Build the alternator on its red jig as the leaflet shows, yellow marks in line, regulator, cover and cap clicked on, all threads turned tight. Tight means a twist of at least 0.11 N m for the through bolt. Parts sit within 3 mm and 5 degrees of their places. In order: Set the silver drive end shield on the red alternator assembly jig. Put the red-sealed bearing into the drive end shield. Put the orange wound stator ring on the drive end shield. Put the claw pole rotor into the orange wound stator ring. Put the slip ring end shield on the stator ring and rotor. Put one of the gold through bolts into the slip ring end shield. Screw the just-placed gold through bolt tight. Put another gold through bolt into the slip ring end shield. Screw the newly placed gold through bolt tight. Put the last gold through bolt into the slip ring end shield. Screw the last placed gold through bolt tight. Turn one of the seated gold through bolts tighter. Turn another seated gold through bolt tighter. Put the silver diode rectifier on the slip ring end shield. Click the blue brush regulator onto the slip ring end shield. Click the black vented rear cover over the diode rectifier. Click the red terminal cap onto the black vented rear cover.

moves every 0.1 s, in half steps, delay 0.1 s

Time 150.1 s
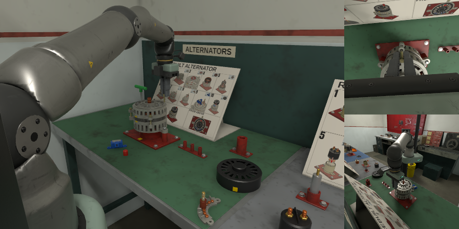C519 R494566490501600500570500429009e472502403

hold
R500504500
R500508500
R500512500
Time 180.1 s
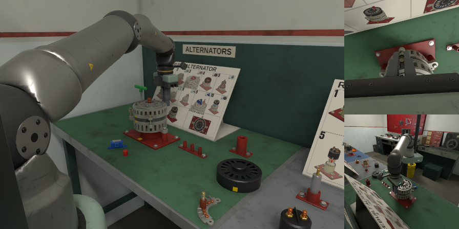C519 R495576490500600501551501414009e471505403

R501498497498514501500
R499498503500436500503
R496502506500400500500
R496502506500388500500
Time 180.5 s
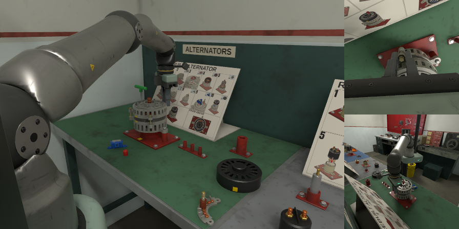C519 R495576490500600500557500418015e472505403

R495500504500392500500
R494498502500412500493
R497500499500484500500
R504502499500562500500
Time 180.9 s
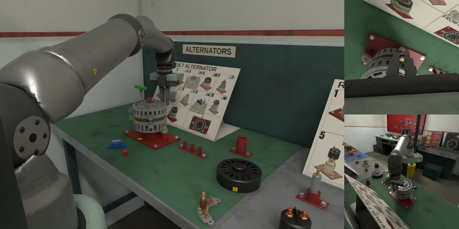C519 R494576491500600500596500472009e474506404

R505502496500602500500
R506502493500612500497
R504500494500610500500
R504500494500590500503
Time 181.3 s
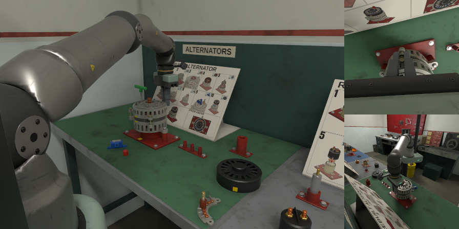C519 R495576490500600500551501414009e472505403

R501500497500516500500
R499500503500438500503
R496500506500398500500
R494500507500388500500
